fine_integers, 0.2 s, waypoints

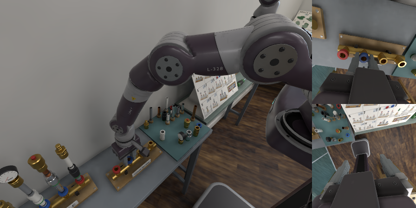R 325 -126 383, 0 0 -100, 0 -100 0, 94. L 453 414 75, 1 0 -100, 0 -100 0, 29. Base. Camera 124 585 677, 54 -53 -65, -69 -72 1
32502,-12644,38266,-31411,-2,8,9400,45338,41446,7485,-31389,46,-175,2891,0,0,0

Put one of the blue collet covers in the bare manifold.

32696,-12480,38285,-31420,-2,16,9400,45338,41446,7485,-31420,1,15,0,-19,-20,-6
